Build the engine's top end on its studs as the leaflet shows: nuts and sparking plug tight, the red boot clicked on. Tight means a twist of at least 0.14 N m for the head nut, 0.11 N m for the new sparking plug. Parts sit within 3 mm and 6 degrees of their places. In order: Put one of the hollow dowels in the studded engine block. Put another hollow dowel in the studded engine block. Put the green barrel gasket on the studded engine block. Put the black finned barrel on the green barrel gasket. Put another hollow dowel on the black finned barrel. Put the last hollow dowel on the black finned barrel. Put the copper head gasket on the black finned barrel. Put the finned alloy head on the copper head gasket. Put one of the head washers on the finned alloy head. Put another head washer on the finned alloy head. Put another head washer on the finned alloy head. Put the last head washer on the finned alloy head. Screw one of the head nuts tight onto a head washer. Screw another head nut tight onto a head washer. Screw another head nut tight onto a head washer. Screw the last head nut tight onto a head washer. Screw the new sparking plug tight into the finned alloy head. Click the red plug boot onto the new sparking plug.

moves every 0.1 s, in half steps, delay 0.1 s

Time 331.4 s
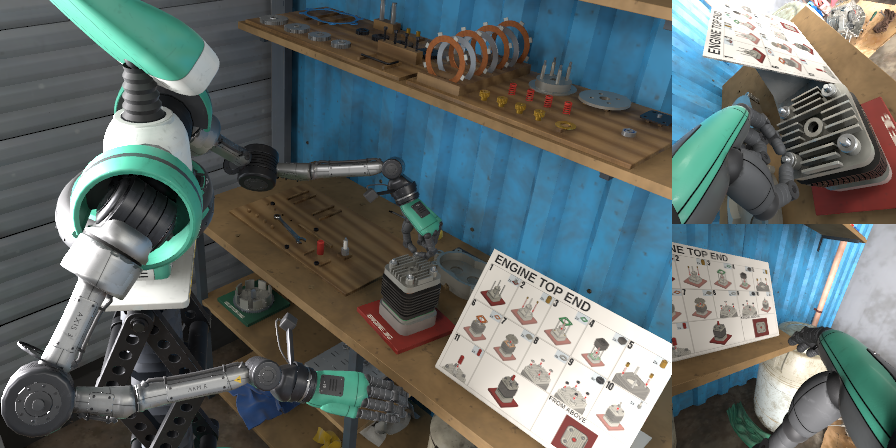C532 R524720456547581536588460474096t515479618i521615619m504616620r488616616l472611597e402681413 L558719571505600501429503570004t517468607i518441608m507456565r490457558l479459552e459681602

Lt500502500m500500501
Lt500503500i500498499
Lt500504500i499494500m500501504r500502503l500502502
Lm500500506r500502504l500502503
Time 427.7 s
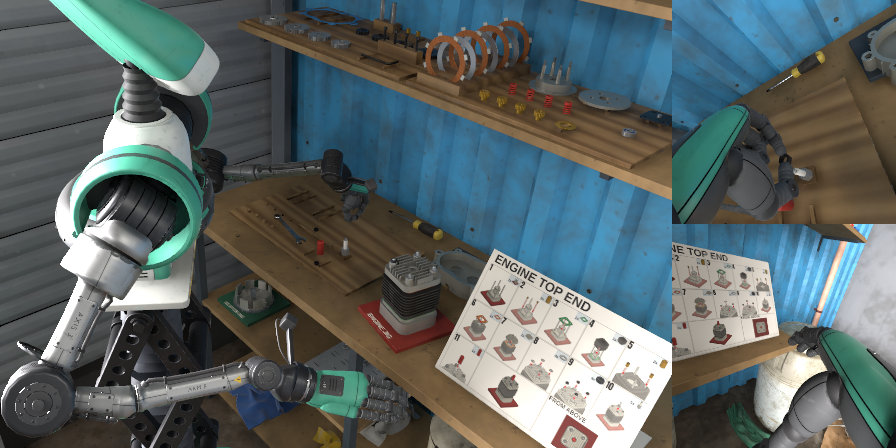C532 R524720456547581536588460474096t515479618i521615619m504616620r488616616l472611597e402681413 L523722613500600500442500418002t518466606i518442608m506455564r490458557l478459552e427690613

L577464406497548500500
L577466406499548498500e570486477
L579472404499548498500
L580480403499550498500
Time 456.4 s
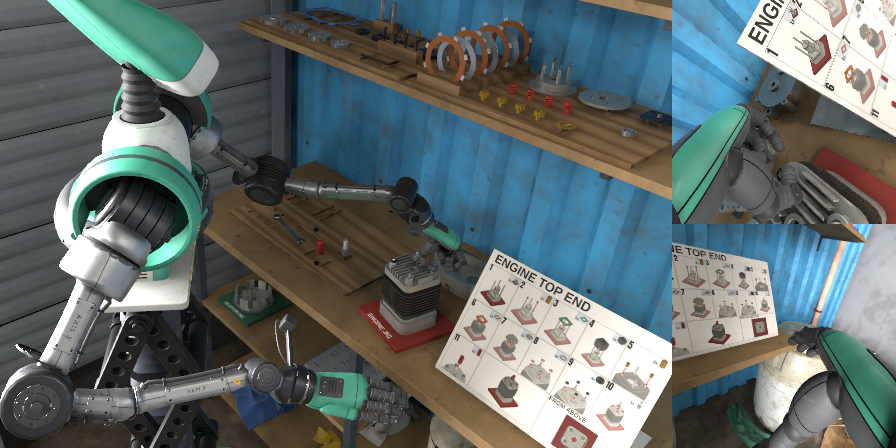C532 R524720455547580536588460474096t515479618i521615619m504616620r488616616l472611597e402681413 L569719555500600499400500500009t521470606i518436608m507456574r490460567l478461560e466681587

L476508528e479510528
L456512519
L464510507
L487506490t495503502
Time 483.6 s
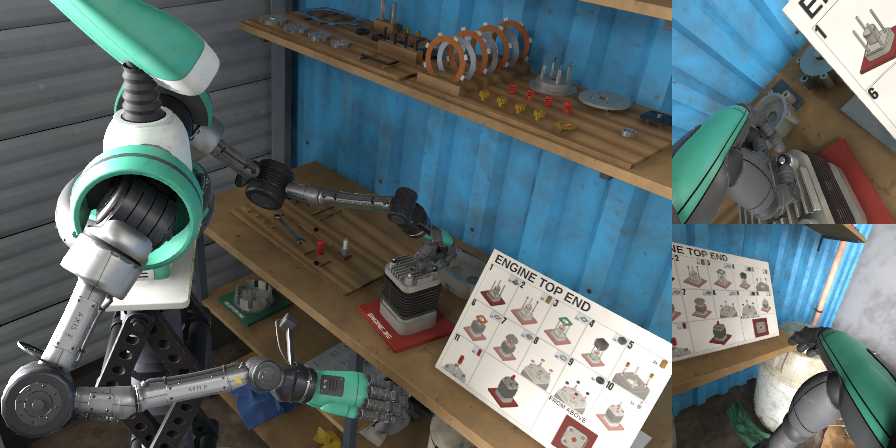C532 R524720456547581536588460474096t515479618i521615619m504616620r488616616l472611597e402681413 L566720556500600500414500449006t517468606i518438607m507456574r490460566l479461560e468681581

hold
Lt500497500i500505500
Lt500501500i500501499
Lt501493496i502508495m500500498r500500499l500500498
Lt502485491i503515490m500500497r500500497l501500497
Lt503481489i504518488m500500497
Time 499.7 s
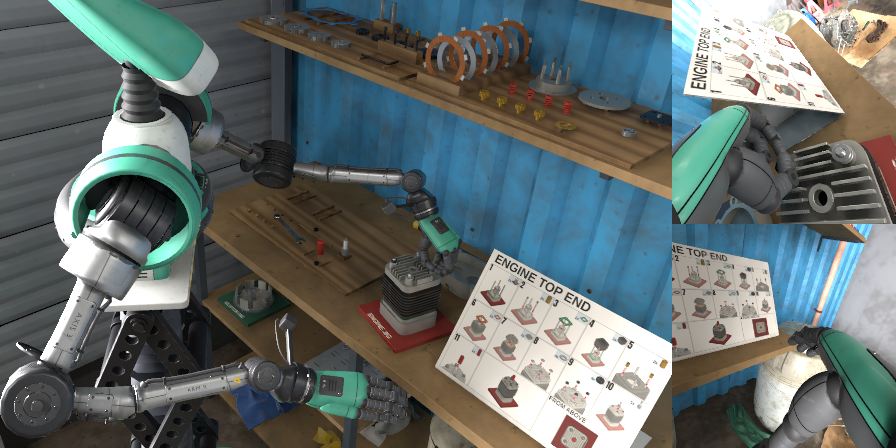C532 R524720455547581536588460474096t515479618i521615619m504616620r488616616l472611597e402681413 L566720553500600499431501572000t521459602i518441607m506457573r490460565l479461559e470674593

L502500514t494515505i499496501m500500501
L501498520t493514504
L503496516500500500500t494510502
Lt500499500
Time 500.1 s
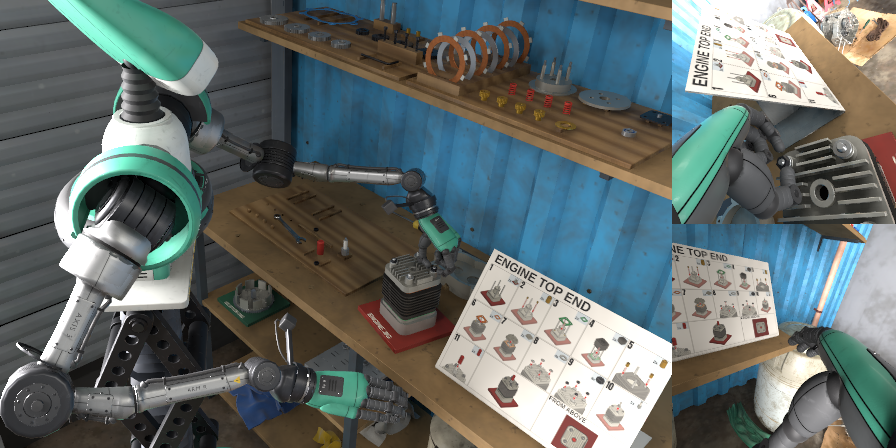C532 R524720456547581536588460474096t515479618i521615619m504616620r488616616l472611597e402681413 L566719556500600500430500572012t516473607i518436608m506457575r490460566l479461559e470673594

Lt503494499
hold
L500498500
hold
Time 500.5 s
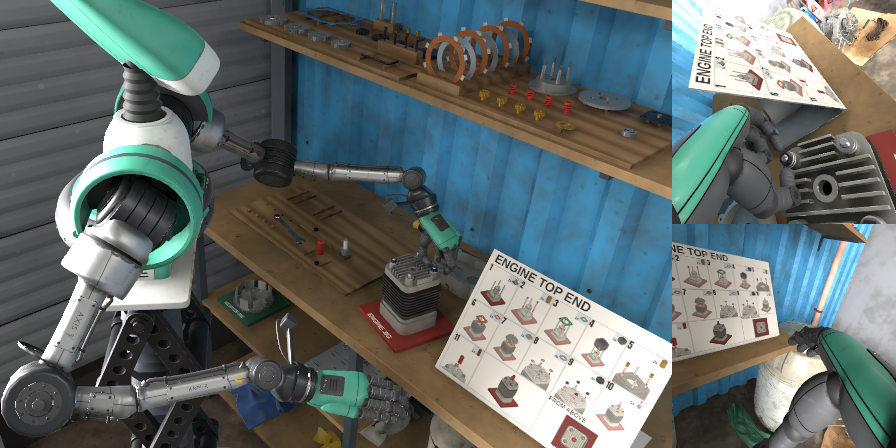C532 R525720456547581536588460474096t515479618i521615619m504616620r488616616l472611597e402681413 L566719556500600500430500572010t517471607i517435608m506457575r490460566l479461559e470673594

L501500502500498500500t500501499i500501499
L500498500500488500500t500499499i501503499m500500498r500500499l500500499
L500498500500474500500t500502500i500500499m500500499r500499500l500501500
L499496498500458500500t500498499i500502499m500500499r500500499l500500499
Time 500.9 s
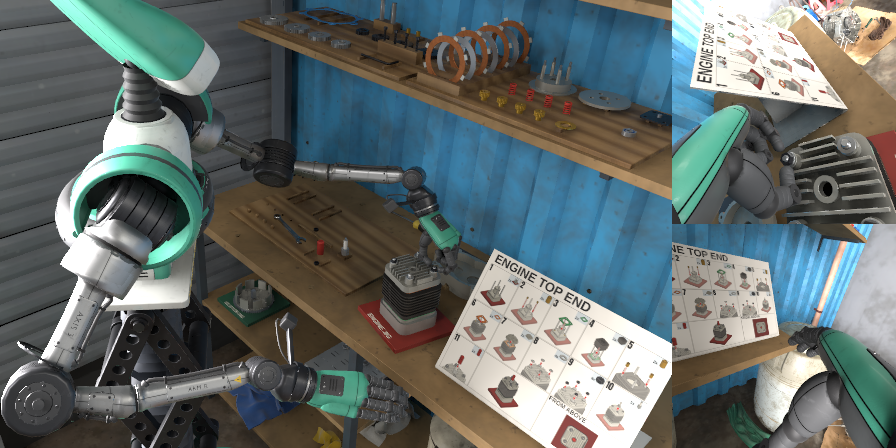C532 R525720456547581536588460474096t515479618i521615619m504616620r488616616l472611597e402681413 L567719556500600500428500569009t517471606i518436607m506457574r490460566l479461559e470674594

L497494500502444499500t500500501i499498501m500500501r500500501l500500501
L499494498502438499500
L499500498500436500500i500498501
L499504498500436500500
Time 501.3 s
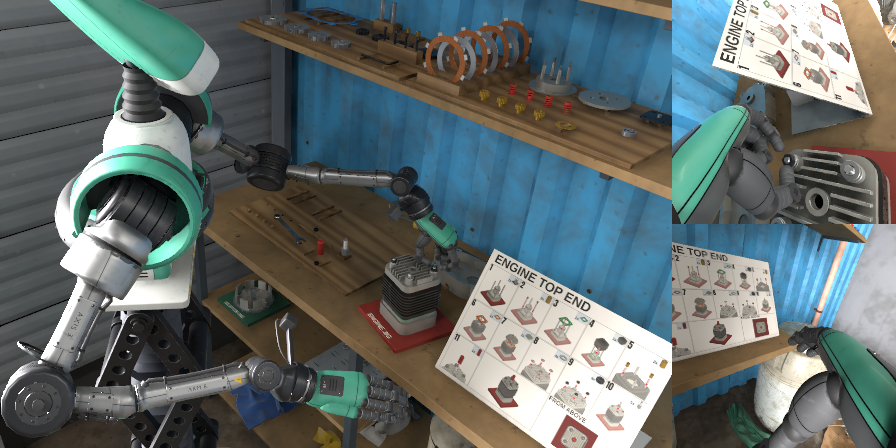C532 R524720456547581536588460474096t515479618i521615619m504616620r488616616l472611597e402681413 L566718556500600500406500533009t517470607i517435608m506457574r490460566l478461560e465679595

L499508498502440499500
L499506498502452499500
L500504500500468500500
L500502500500484500500
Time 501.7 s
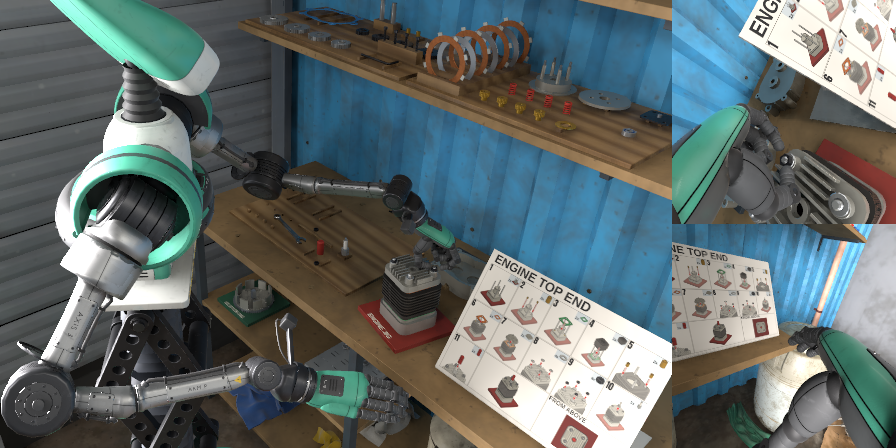C532 R524720456547581536588460474096t515479618i521615619m504616620r488616616l472611597e402681413 L566719556500600500400500495009t517470607i518435608m506457574r490460566l478461560e465681591

Li500501500
hold
hold
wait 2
L500500497
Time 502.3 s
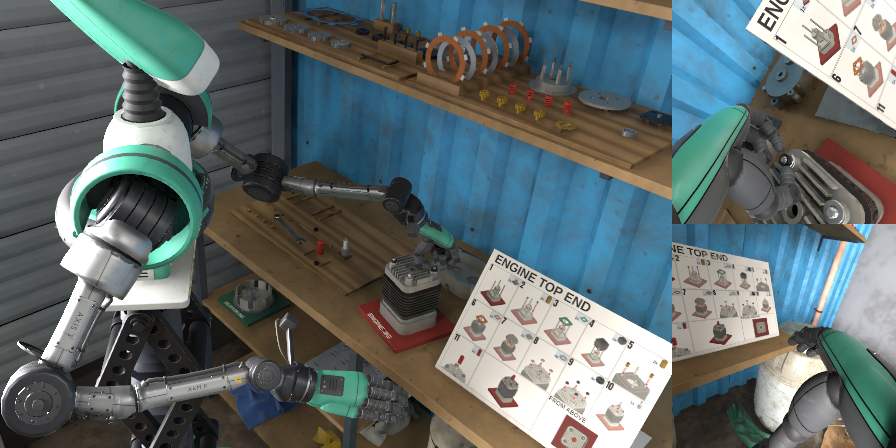C532 R524720456547581536588460474096t515479618i521615619m504616620r488616616l472611597e402681413 L566720556500600500400500491009t517471607i518436608m506457574r490460566l478461560e465681590

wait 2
Li500501500
L498498501t500499499i500502499
Lt501495498i501505498m500500499r500500498l501500498
Lt500495500i500505500m500499500r500500499l501500500
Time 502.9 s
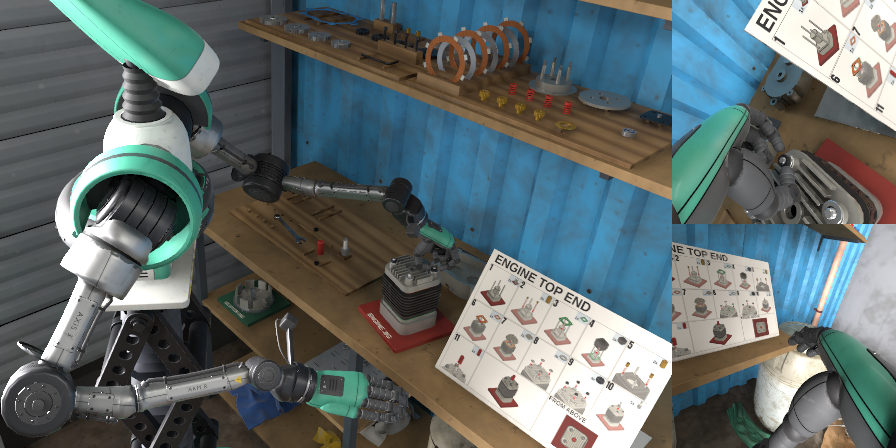C532 R524720456547581536588460474096t515479618i521615619m504616620r488616616l472611597e402681413 L566719556500600500400500491008t517470606i518437608m506457574r490460566l478461560e465681590

Li500504501m500500501
Li500504501m500500501r500500501l500500501
Lt500504500
Lt501495497i502507496m500500498r500500499l500500499
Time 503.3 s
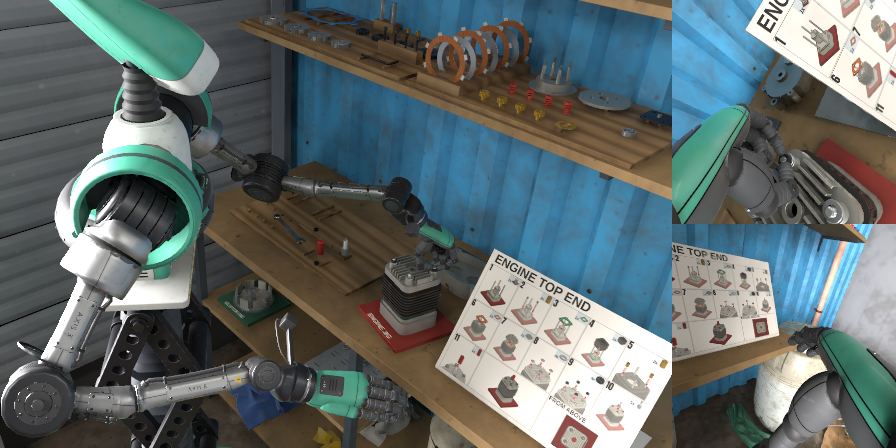C532 R524720456547581536588460474096t515479618i521615619m504616620r488616616l472611597e402681413 L566719556500600500400500491002t517466607i518442609m506457574r490460566l479461560e465681590

Lt502487492i503514490m500500497r500500497l500500497
Lt502481489i504518487m500500497l501500497
Lm500500497r500500497
Lt502480489i504520487m500500497r500500497l501499497
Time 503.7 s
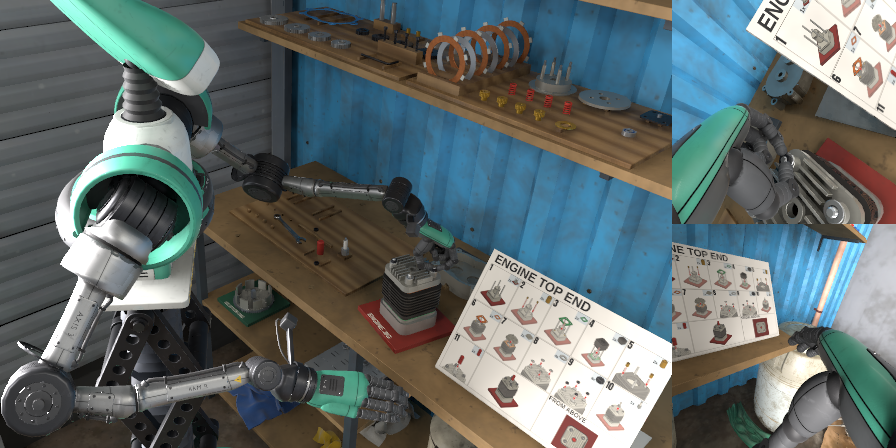C532 R524720456547581536588460474096t515479618i521615619m504616620r488616616l472611597e402681413 L566719556500600500400500491001t518466606i519442608m506457571r490460563l479461557e465681590

Li504520486m500500497
L500504500m500500497r500500497l500500498
Lm500500497r500499497l500500498
L500508500
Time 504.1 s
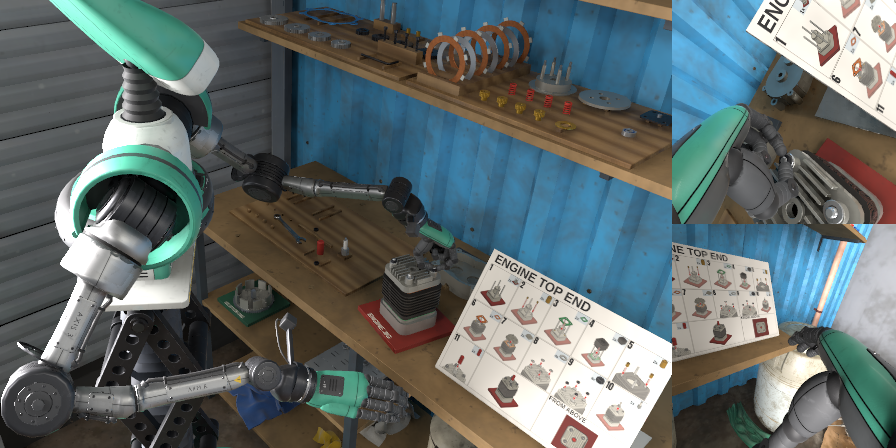C532 R524720456547581536588460474096t515479618i521615619m504616620r488616616l472611597e402681413 L566719556500600500400500491001t518466606i519442609m506456567r490460560l479460554e465681590

L500510500m500500497r500499498l500499498
hold
hold
L500510500501516502500m500499499r500499499l500499499
L501510502501530502500
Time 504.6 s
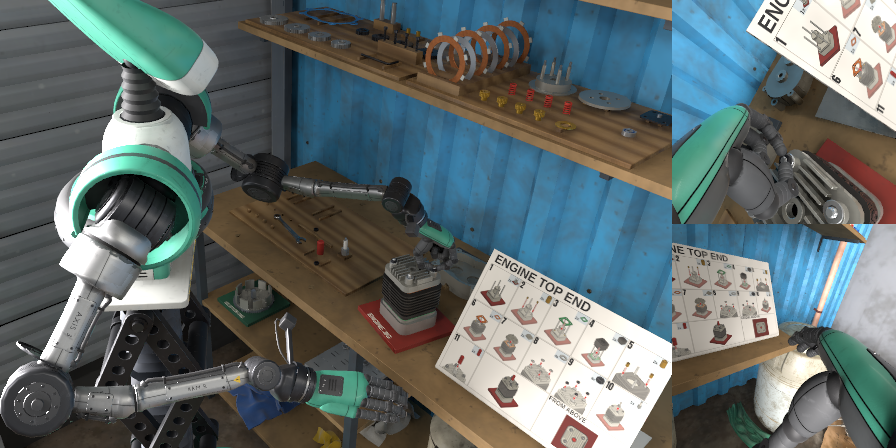C532 R524719456547581536588460474096t515479618i521615619m504616620r488616616l472611597e402681413 L566719556501600500400501491001t518466606i519442609m507456564r490459557l479459552e465681590

L501510502500536503500
L501510502500536503500m500499499r499499499
L501510502501538502500
L501510502500536500500
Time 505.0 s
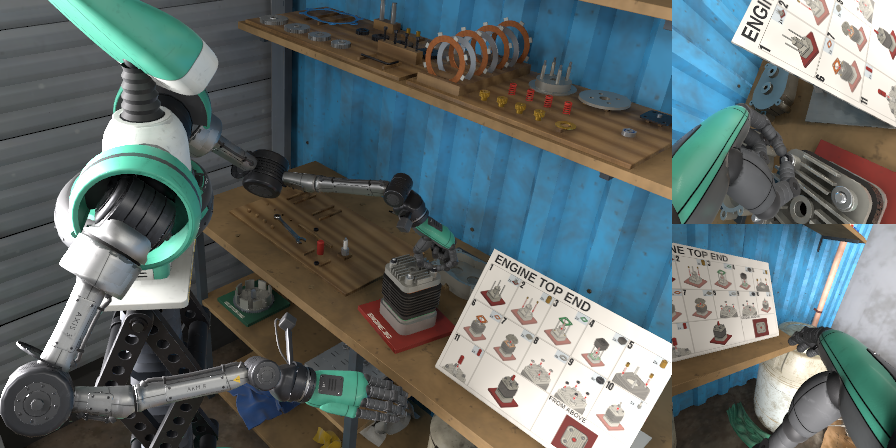C532 R524719456547581536588460474096t515479618i521615619m504616620r488616616l472611597e402681413 L566719556500600500401500514002t520466606i518442609m506455563r490458557l478459551e465680593

L500510500498524501500
hold
hold
hold
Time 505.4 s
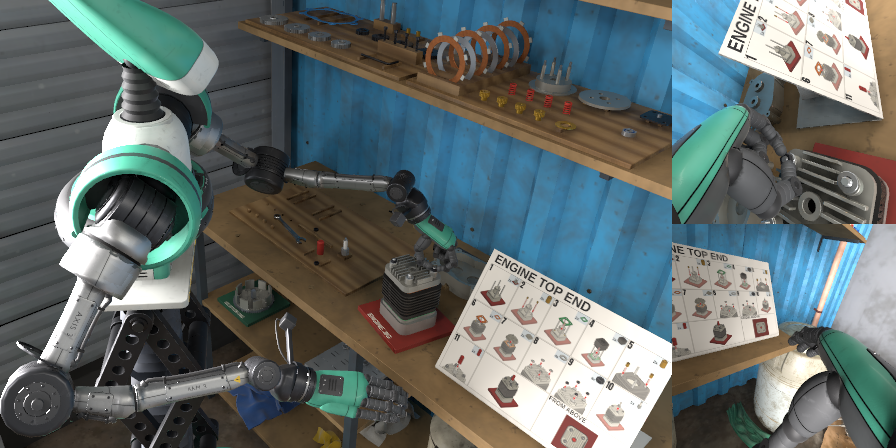C532 R524719456547581536588460474096t515479618i521615619m504616620r488616616l472611597e402681413 L566719556500600500405500530003t521466606i518442609m506455562r490458556l478458551e465679595

L500510500501514502500
L500510500501526502500
L500510500500522500500t498480488
hold
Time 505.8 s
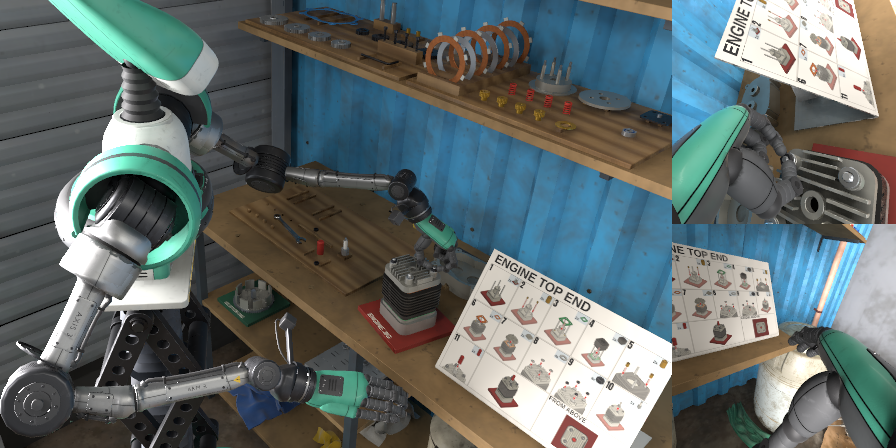C532 R524719456547581536588460474096t515479618i521615619m504616620r488616616l472611597e402681413 L566719556500600500408500540003t522466606i518442609m506455562r490458556l478458551e466678595

hold
hold
L500510500501514502500
L500510500501526502500t496480488i505521485
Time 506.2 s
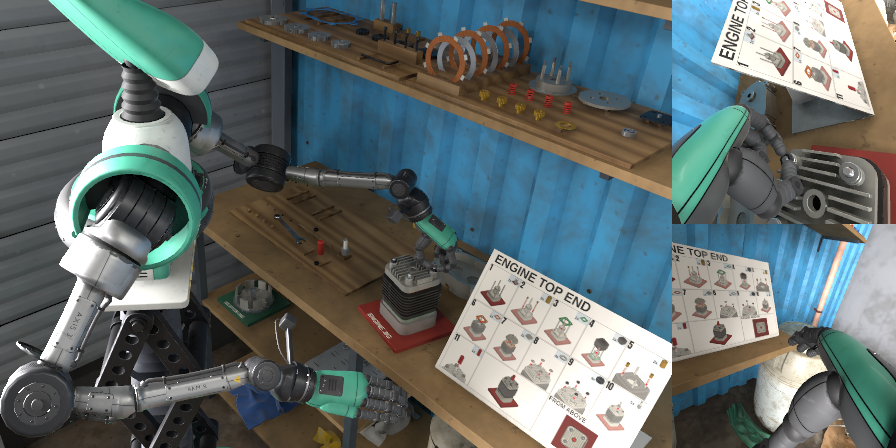C532 R524719456547581536588460474096t515479618i521615619m504616620r488616616l472611597e402681413 L566719556501600500409501542003t522466606i518442609m506455562r490458556l478458551e466678596

L500510500501522502500
hold
hold
L501500502500500500500
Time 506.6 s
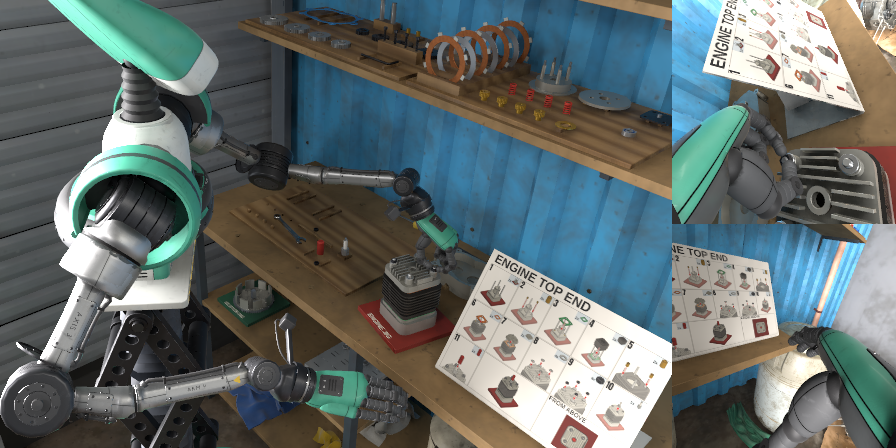C532 R524720456547581536588460474096t515479618i521615619m504616620r488616616l472611597e402681413 L566719556501600501415500553003t522466606i518442609m506455562r490458556l478458551e467676595

hold
hold
L501502502
L500500500
hold
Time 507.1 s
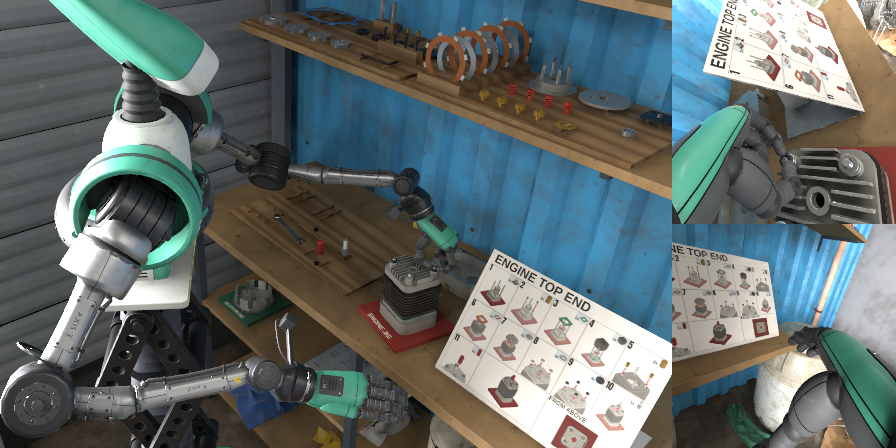C532 R524720456547581536588460474096t515479618i521615619m504616620r488616616l472611597e402681413 L566719556501600501415500552003t522466607i518442609m506455562r490458556l478458551e467676595

Lt495480487i505521484
hold
Lt497481488i504520485
Lt497490495i502511494
Lt501500500i500501500
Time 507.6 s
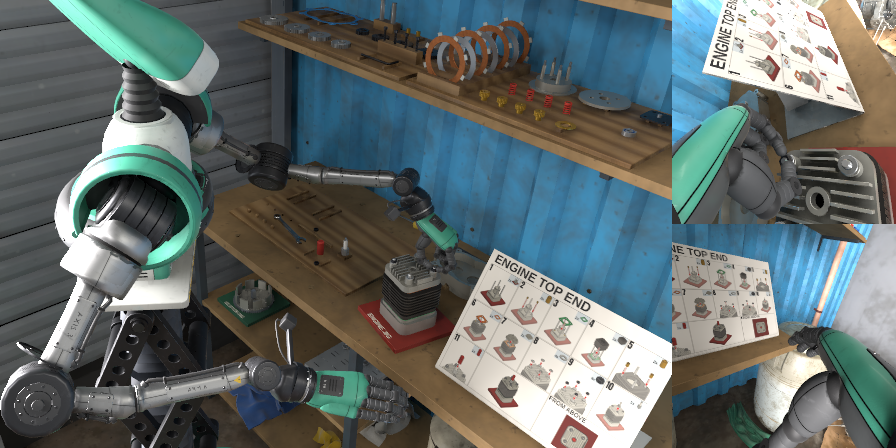C532 R524720456547581536588460474096t515479618i521615619m504616620r488616616l472611597e402681413 L566719556501600501415500552003t521466607i518442609m506455562r490458556l478458551e467676596

Lt501501500i500499500
Lt501502500i500498500
Lt500503500i500497500
hold
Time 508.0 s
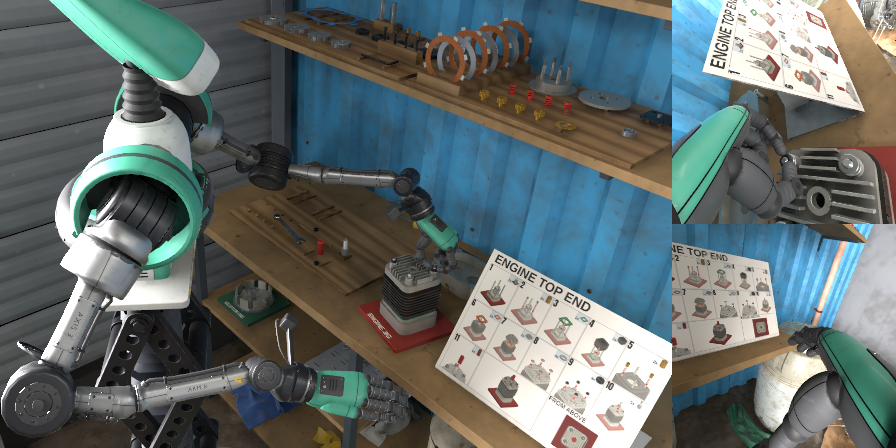C532 R524720456547581536588460474096t515479618i521615619m504616620r488616616l472611597e402681413 L567719556500600501415500552005t522468607i518441609m506455562r490458556l478458551e467676596

Lt499500500i500497500m500501502r500501501l500501501
Lt498498500i500499499m500501505r501503503l500501504
L500498500t497501500i500497499m500500506r500502506l500501503
L498496501t497501499m500500506l501501505
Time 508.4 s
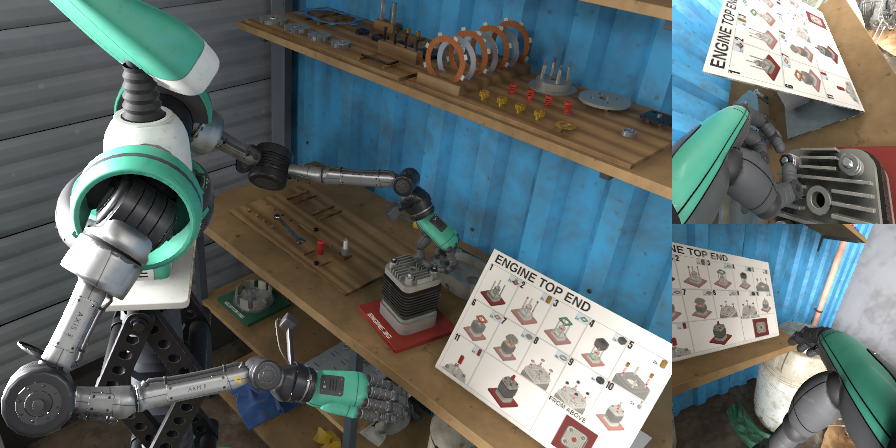C532 R524720456547581536588460474096t515479618i521615619m504616620r488616616l472611597e402681413 L566719556500600501415500553007t520468607i518438608m506456567r490460560l478460554e467676596

Lm500500506r500500503l501501504
L498498501m500501505r500500502l501501504
Lr500500502l500500502
Lr500500502
